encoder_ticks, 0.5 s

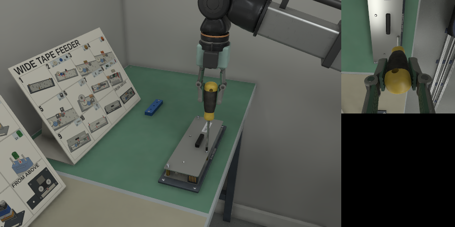R joints 2 105 123 123 0 -105 84, 732 -18 207, 0 1 -100, -100 -8 0, 32. Torso joints 580. Base. Camera 578 673 561, 30 -81 -50, -94 -35 0
2066,3244,123,123,2052,853,3002,32,580,0,0,2048

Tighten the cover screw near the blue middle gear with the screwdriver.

2065,3250,123,123,2048,848,3407,0,580,0,0,2048
